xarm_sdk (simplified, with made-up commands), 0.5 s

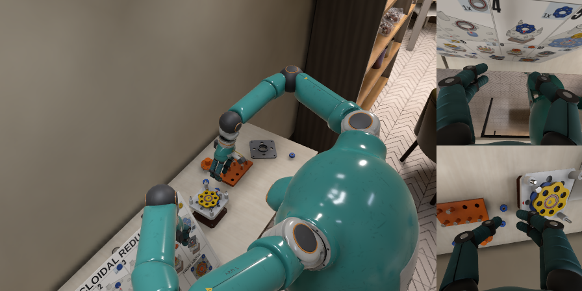R 420 -53 133, 9 11 -99, 4 99 12, 24, tips 0 -21 146, 12 20 147, -12 20 147. L 313 322 219, -1 0 -100, 0 -100 0, 73, tips 0 46 146, 12 -44 147, -12 -45 147. Base. Camera -83 642 1082, 43 -59 -69, -82 -58 -2
right.set_servo_cartesian([420.0, -53.3, 133.3, 173.4, 5.0, 177.0])
right.set_gripper_position(160)
right.move_thumb(0.0, -21.2, 145.7)
right.move_index(11.5, 19.6, 146.8)
right.move_middle(-11.5, 19.8, 146.6)
left.set_servo_cartesian([313.1, 321.7, 218.5, 179.9, 0.8, -0.1])
left.set_gripper_position(494)
left.move_thumb(0.0, 45.9, 145.6)
left.move_index(11.5, -44.2, 147.1)
left.move_middle(-11.5, -44.6, 146.7)
base.move(0.0, 0.0, 0.0)

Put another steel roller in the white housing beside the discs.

right.set_servo_cartesian([447.8, -105.6, 116.0, 175.3, 5.7, 139.2])
right.set_gripper_position(163)
right.move_thumb(0.0, -21.6, 145.6)
right.move_index(11.5, 19.7, 146.7)
right.move_middle(-11.5, 19.9, 146.6)
left.set_servo_cartesian([312.9, 321.8, 218.4, 179.9, 0.9, -0.2])
left.set_gripper_position(492)
left.move_thumb(0.0, 45.6, 145.6)
left.move_index(11.5, -44.6, 147.1)
left.move_middle(-11.5, -44.5, 146.8)
base.move(-0.1, 0.2, 0.0)
